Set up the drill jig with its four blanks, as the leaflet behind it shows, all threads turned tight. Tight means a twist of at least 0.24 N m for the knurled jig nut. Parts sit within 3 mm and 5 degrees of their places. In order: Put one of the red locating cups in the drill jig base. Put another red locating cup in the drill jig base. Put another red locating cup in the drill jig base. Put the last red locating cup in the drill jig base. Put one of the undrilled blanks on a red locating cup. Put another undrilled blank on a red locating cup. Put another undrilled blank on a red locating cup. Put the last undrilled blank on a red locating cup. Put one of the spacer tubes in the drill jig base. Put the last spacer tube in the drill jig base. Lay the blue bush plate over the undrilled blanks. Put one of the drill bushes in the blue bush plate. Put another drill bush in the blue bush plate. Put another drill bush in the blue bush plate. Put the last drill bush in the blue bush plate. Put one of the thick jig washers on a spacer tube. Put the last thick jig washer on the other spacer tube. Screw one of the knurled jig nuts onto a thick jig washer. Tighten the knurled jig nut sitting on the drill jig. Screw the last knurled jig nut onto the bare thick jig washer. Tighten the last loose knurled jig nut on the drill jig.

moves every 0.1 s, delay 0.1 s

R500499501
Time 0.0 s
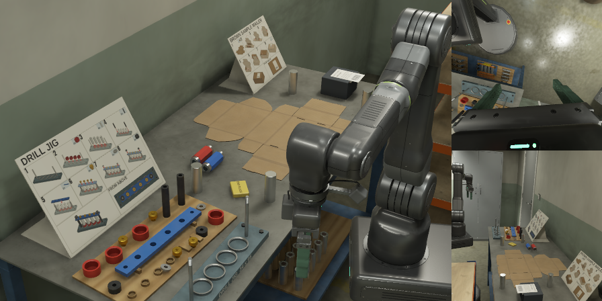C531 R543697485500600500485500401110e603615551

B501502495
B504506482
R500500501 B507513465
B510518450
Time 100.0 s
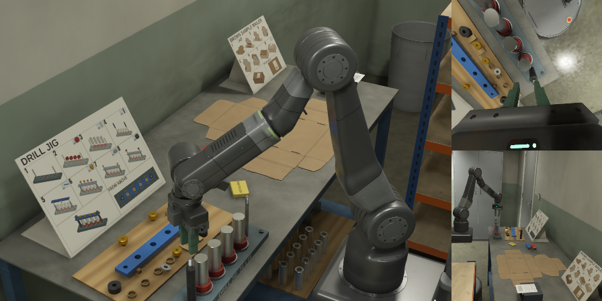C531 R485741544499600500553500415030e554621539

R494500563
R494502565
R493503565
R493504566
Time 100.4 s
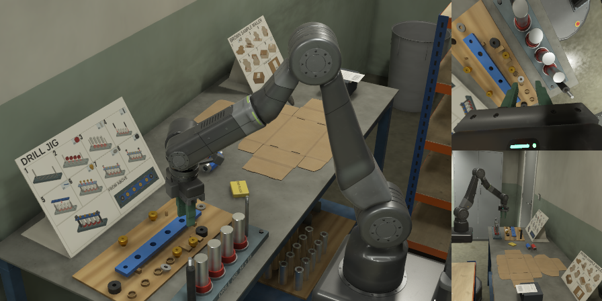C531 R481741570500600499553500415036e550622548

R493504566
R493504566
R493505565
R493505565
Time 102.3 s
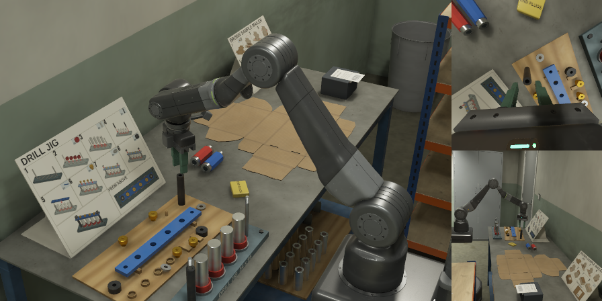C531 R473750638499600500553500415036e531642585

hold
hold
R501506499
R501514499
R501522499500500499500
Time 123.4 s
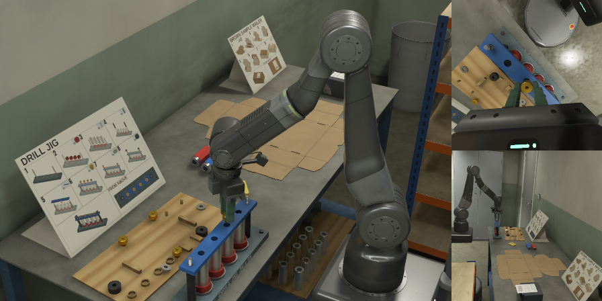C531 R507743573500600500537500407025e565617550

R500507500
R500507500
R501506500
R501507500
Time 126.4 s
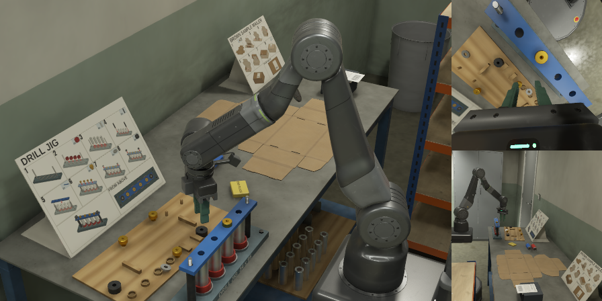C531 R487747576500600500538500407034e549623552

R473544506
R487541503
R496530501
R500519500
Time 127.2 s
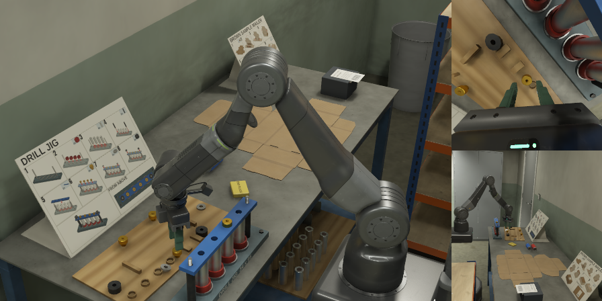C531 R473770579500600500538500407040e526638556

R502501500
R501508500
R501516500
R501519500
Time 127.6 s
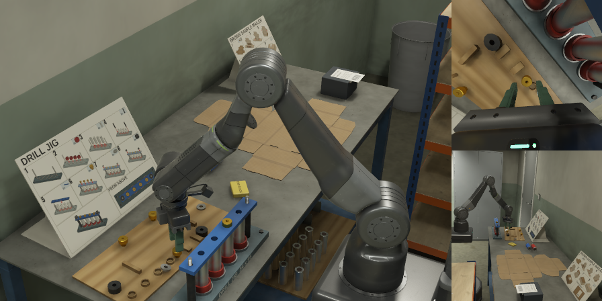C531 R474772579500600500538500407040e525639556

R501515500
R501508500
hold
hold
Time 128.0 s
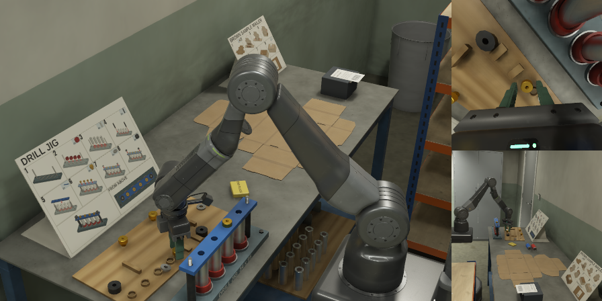C531 R473778579500600500538500407040e521643556

R502499500500500500472
hold
hold
hold
hold
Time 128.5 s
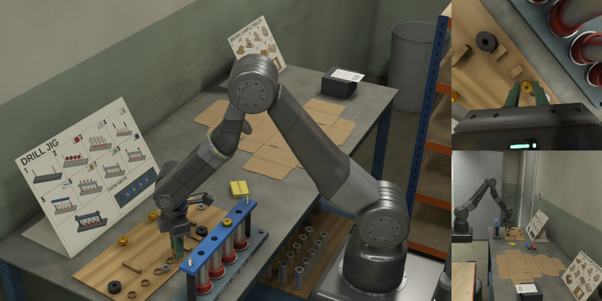C531 R474778579500600500538500407025e521643556

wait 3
R501490500
R501480499
R503465498
R506454496
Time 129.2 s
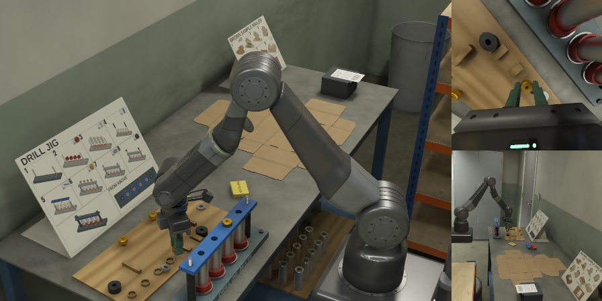C531 R474774579500600500538500407025e524640556

R512446492
R519446486
R528454479
R536464473
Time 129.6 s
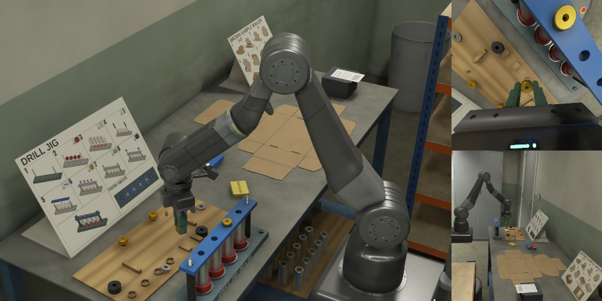C531 R478753575500600500538500407025e540628553

R538476471
R536485473
R529494479
R522500484
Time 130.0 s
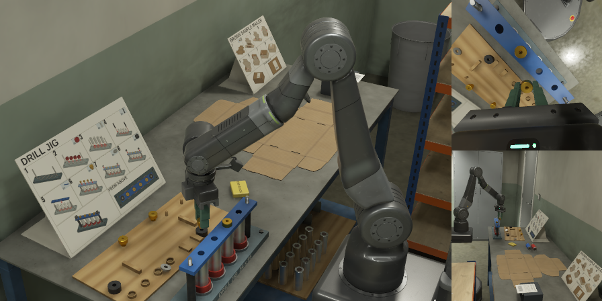C531 R493741564500600500538501407025e558619547

R512506491
R505508497
R501506500
R500502500
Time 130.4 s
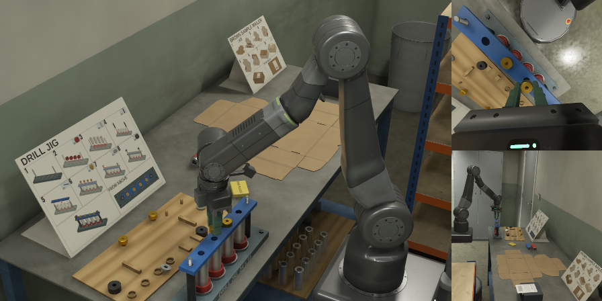C531 R499743559500600500537500407025e562618546

hold
hold
R501503500
R501507500
R501507501
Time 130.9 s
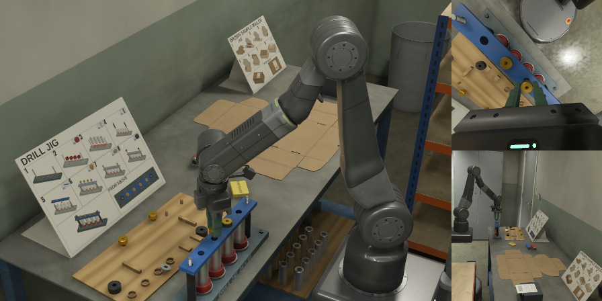C531 R499744559500600500538500407025e561618545

R500506501
R501506500
R501507500
R501504500
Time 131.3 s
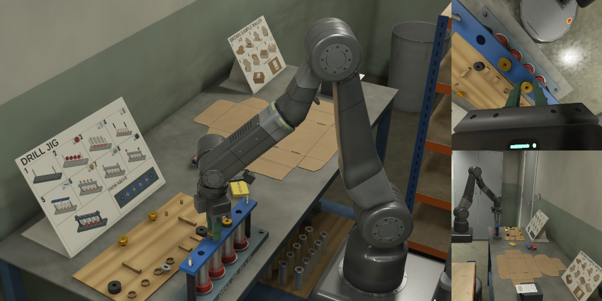C531 R499748559500600500538500407025e558619545

hold
hold
R501500500500500500510
hold
hold
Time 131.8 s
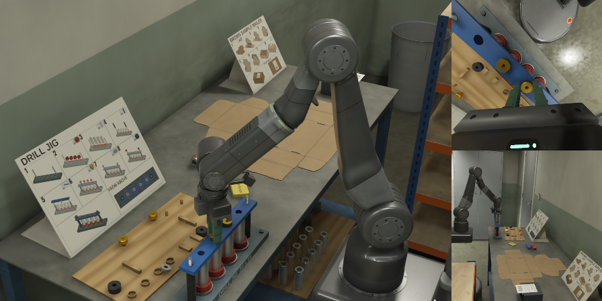C531 R499749559500600500538500407025e557619545

hold
hold
hold
R500489501
R497480502
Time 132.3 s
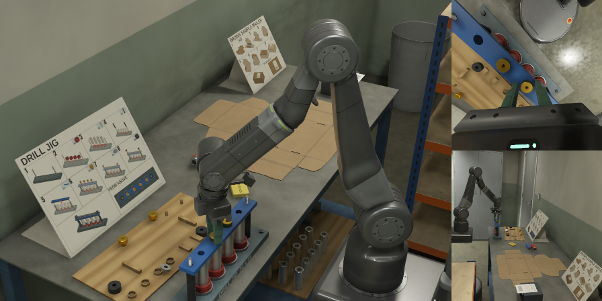C531 R499749559500600500538500407035e557619545

R485481508
R470490515500500500505
R455503523
R446513527
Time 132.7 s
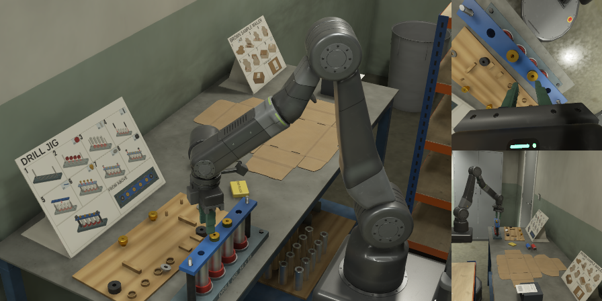C531 R493742563500600500538500407035e557619547

R443521529
R443524529
R444526529
R445526528
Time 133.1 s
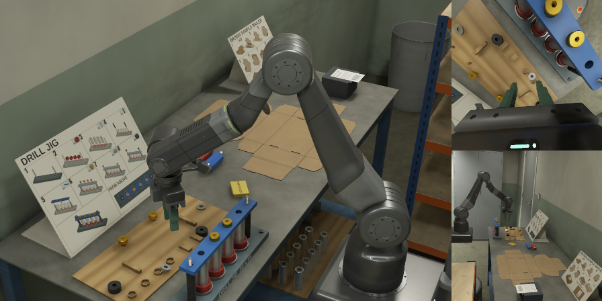C531 R469750574501600500538500407040e535631552

R448526527
R451526525
R459524521
R469520516
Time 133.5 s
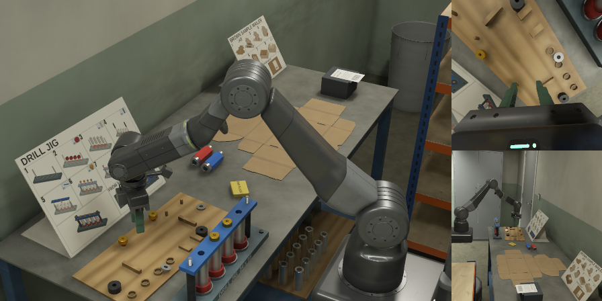C531 R446761586501600500538500407040e516649559

R482515509
R492512504
R498506501
hold
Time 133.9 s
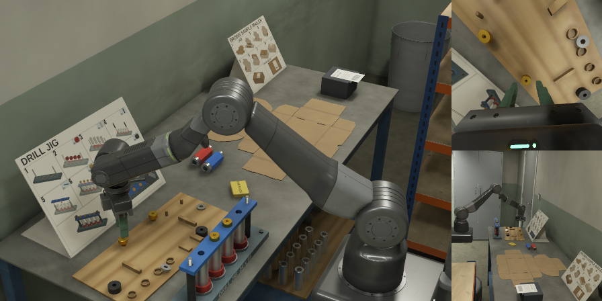C531 R436769590501600500538500407040e508659561

hold
hold
hold
R501508500
R501517500
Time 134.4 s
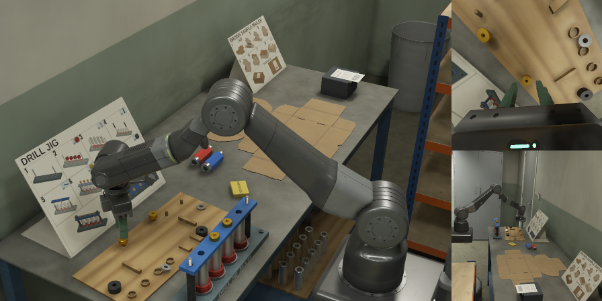C531 R436770590500600500538500407040e508659562

R501520500
R501515501
R501508500
hold
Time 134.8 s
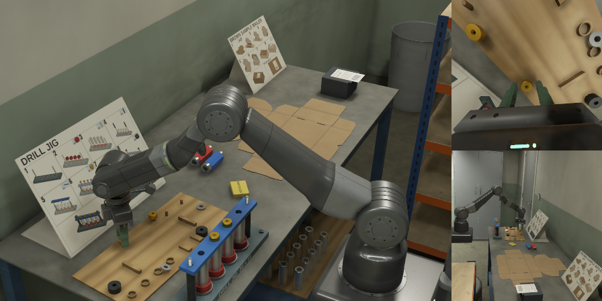C531 R436777590500600500538500407040e505663562

hold
R501499501500500500472
hold
hold
hold
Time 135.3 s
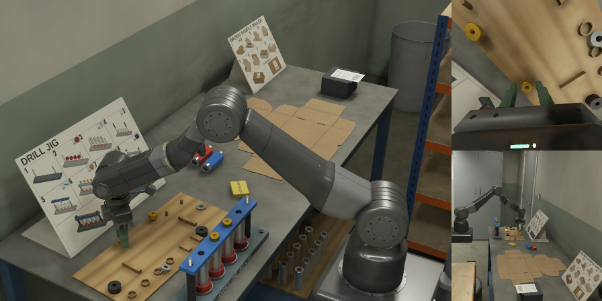C531 R436778590500600500538500407040e505664562

hold
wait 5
R502498500
hold
hold
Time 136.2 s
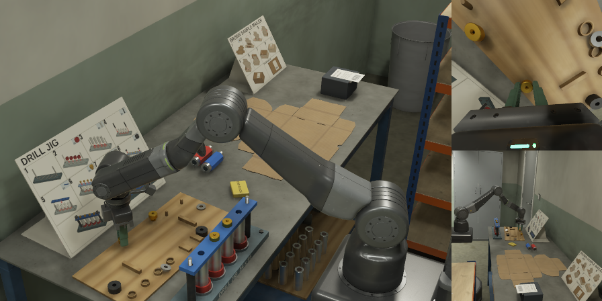C531 R436778590500600500538500407025e505664562

R501499500
hold
R502497500
R504489498
R508479494
R521471483
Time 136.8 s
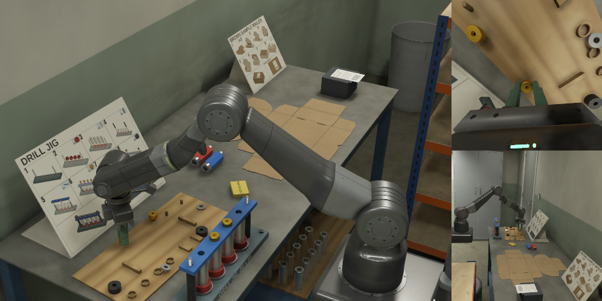C531 R437776590500600500538500407025e506662562

R535468472
R544467465
R548469462
R549471461
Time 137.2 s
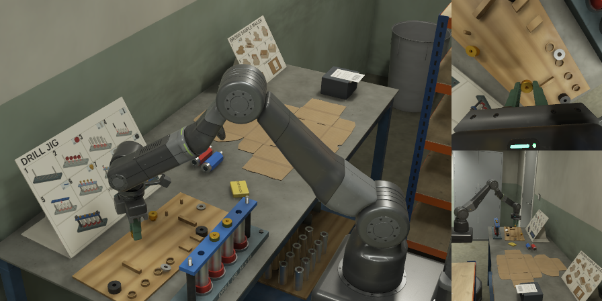C531 R449763580500600500537500407025e518646556

R550471460
R550470460
R549471461
R546473464
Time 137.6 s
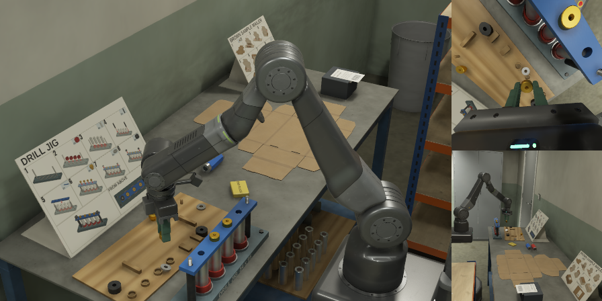C531 R470751563500600501538501407025e537630547

R542476467
R535483472
R526492479
R515502488
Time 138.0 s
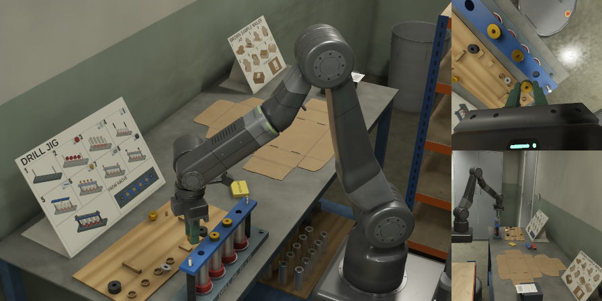C531 R488742549500600501538501407025e556620541

R506508496
R502507499
hold
hold
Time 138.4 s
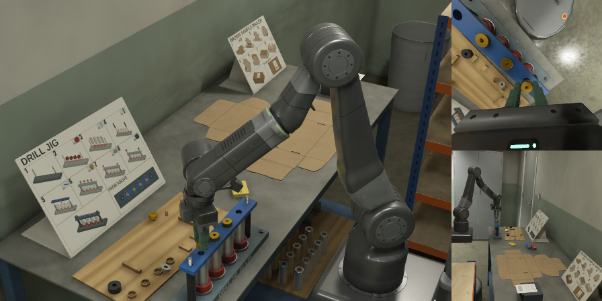C531 R492744546500600500538500407025e557620540

hold
R500503501
R500507501
R501507500
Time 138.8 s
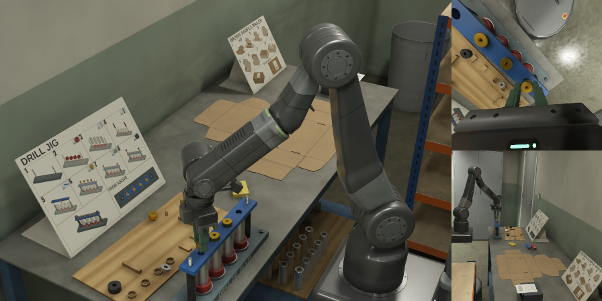C531 R492745546500600500538500407025e557620540

R501505500
R501506500
R501507501
R502505500
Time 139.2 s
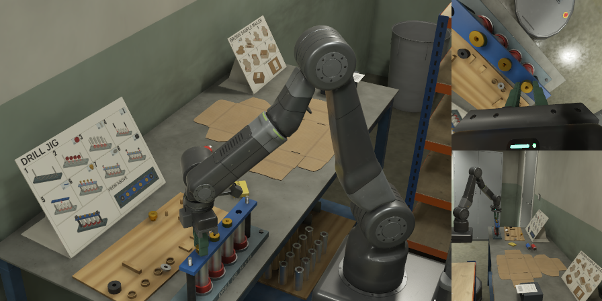C531 R491748546500600500538500407025e554621540

hold
hold
R501499500500500500510
R501499500500500500509
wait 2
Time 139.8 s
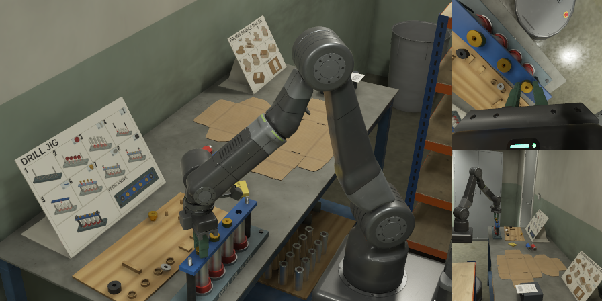C531 R491749546500600500538500407025e553621540

hold
hold
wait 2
R501490501
R499481504
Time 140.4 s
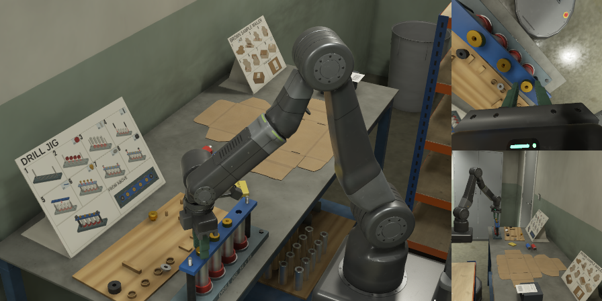C531 R492748546500600500538500407034e553621540

R494481516500501500500
R486487529500502500506
R478499544500502500500
R473509553500503500500
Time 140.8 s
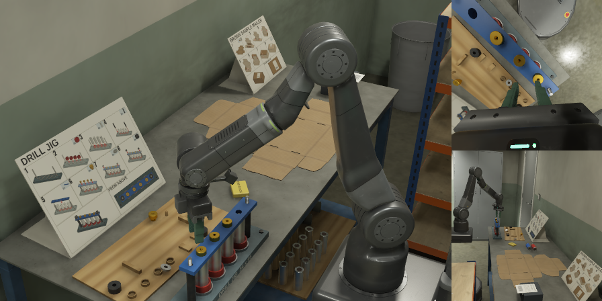C531 R487742554500600500536500407034e555620543

R472516557500504500500
R472519557500505500500
R472521556500505501500
R472523555501505501500
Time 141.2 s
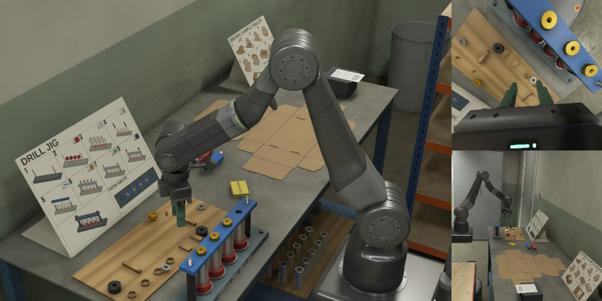C531 R475749578501600499530499405040e541627552

R473523555501505500500
R473523555501504500500
R474523553500504501500
R476522548500504501500
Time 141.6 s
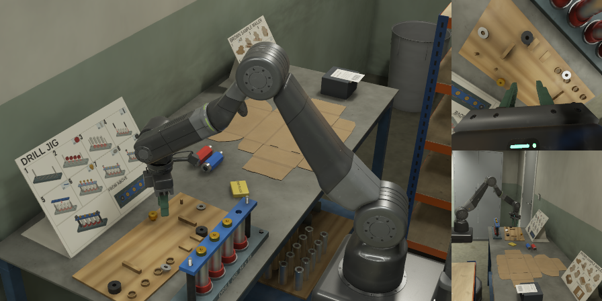C531 R462759601501600500524500403040e527639565

R481520540
R486517530
R491514517
R496511507
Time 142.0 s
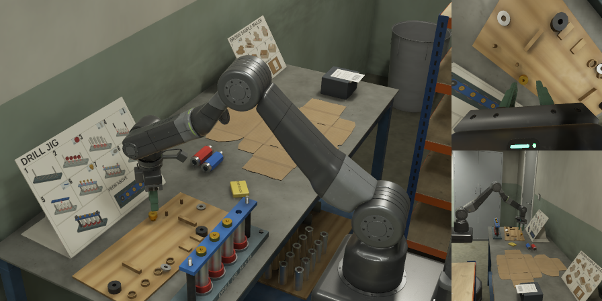C531 R454767617500600499521499402040e517652576

R500506502
hold
hold
R500499499
hold
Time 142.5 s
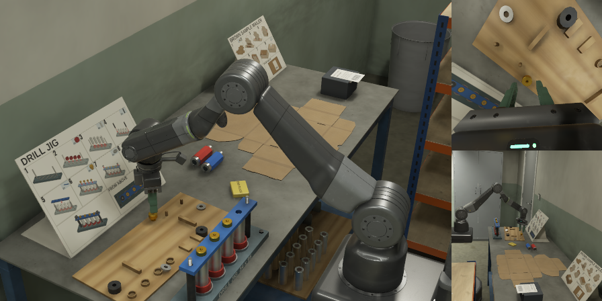C531 R454769618500600500521500402040e516655577

hold
hold
R500499499500501500500
hold
hold
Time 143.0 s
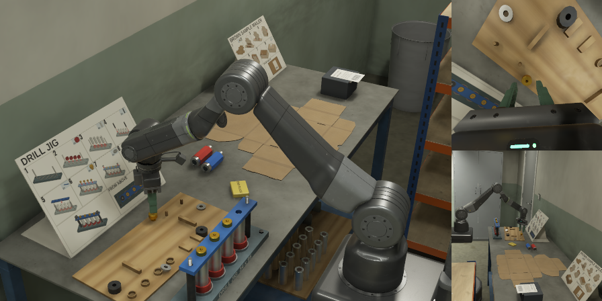C531 R454769618500600500521500402040e515655577

hold
R501509500
R501517500
R501519500
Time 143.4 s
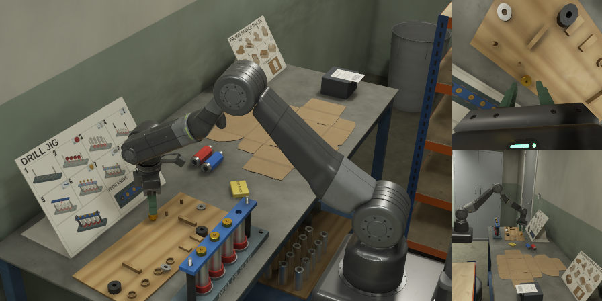C531 R453772618500600500521500402040e515655577

R501515499
R501508499
hold
hold
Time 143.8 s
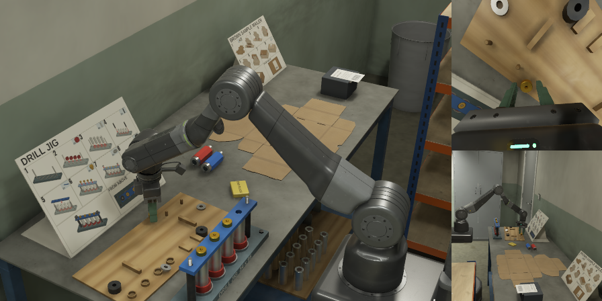C531 R453777618500600500520500402040e513659578

R501500500500500500472
hold
hold
hold
hold
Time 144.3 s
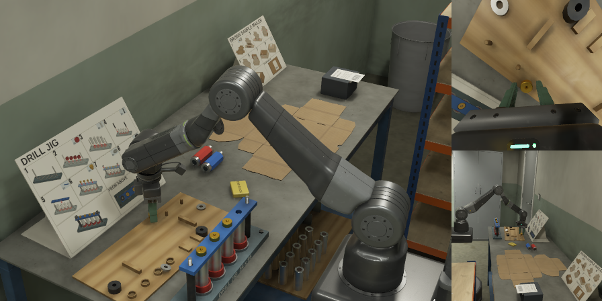C531 R453778618500600500520500402032e512659578

hold
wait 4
R503488498
R508477496
R521466489
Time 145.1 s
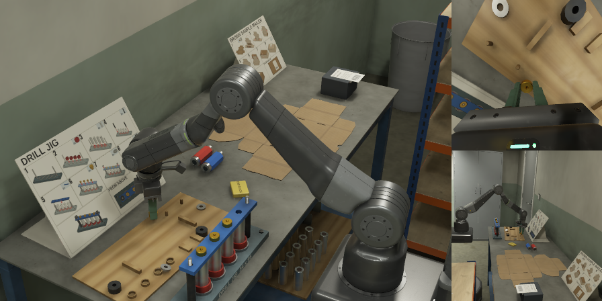C531 R454775617500600500520500402025e513658578

R535462482
R546462476
R552466473
R555470471
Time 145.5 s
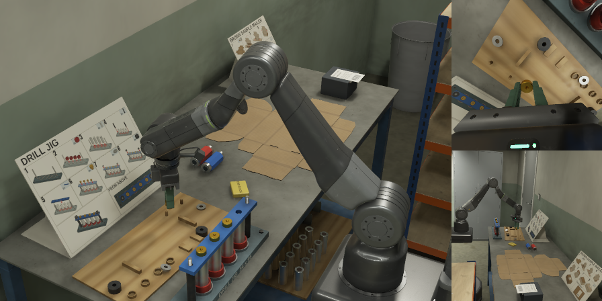C531 R470760609499600500520500402025e526642572

R557472470
R557474470
R556475470
R553478472
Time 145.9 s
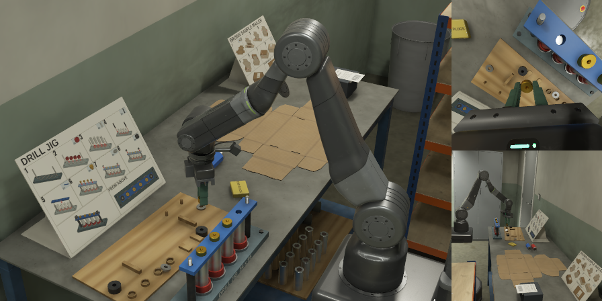C531 R493748597499600500520500402025e546626563

R548482475
R538488480
R527494485
R515502492
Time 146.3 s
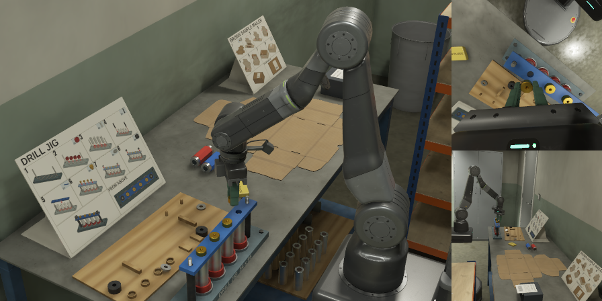C531 R512742588500600500521500402025e566617556

R506507497
R501506500
R500502500
hold
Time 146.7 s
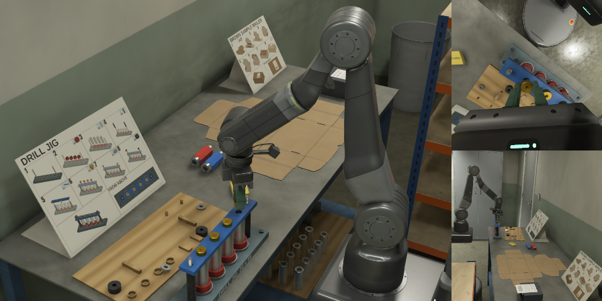C531 R514744586500600500520500402025e568616555

hold
R500503500
R500507500
R501507500
R501505500
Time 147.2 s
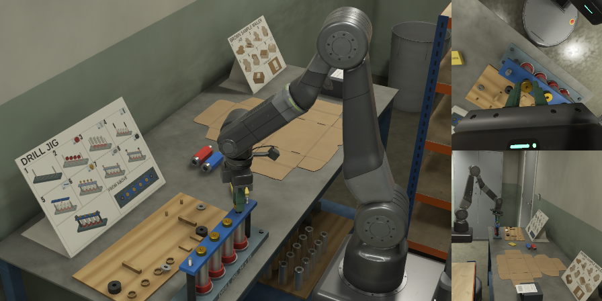C531 R514746586500600500520500402025e566617555

R501506500
R500507500
R500505499
hold
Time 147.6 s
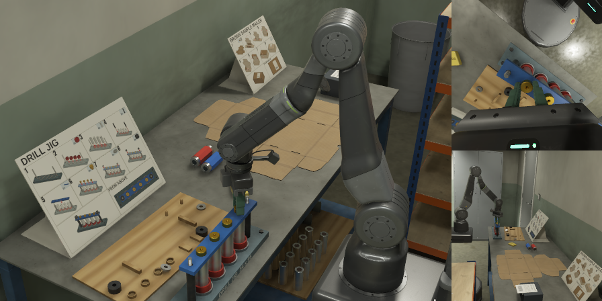C531 R514749586500600500520500402025e563618556

hold
R501499500
R501499500500500500510
hold
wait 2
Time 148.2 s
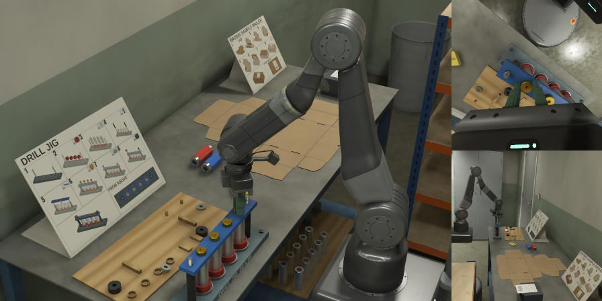C531 R514749586500600500520500402026e563618556

hold
hold
R500491500
R500482501
R497478507
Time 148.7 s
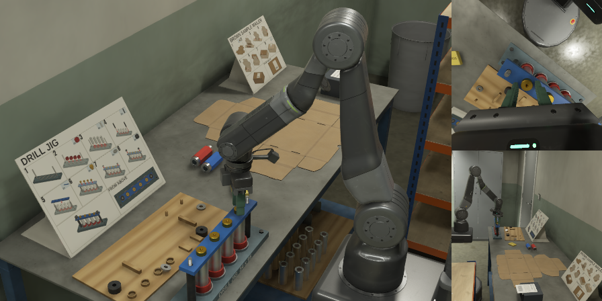C531 R514746586500600500521500402035e564617556

R492483515500500500507
R485499527
R480515536
R476526543
